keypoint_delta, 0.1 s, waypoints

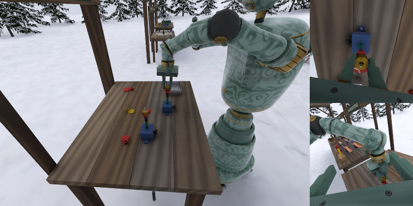R 190 156 837, -50 7 -86, -86 5 50, 110. L 56 377 713, -1 100 0, -97 -1 25, 25. Base. Camera 546, -2 56 83, 100 4 0

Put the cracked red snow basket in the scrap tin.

R500500500500500500500500500 L500461490524500494476499507 B500500500
